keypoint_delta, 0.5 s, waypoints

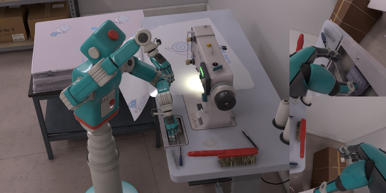R 18 954 1332, 0 100 0, 77 0 -63, 63, tips 10 -8 81, 14 69 82, 3 70 83, -8 70 80, -19 69 68. L 43 1345 1431, 18 98 -4, -10 6 99, 45, tips 11 -4 83, 15 -59 83, 4 -59 82, -7 -26 44, -14 -26 40. Camera 2114, -3 62 79, 100 6 0

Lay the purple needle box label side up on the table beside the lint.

R500500500 L500501504498497519500505510t499502499i501499499m500500500r500500500l500500500
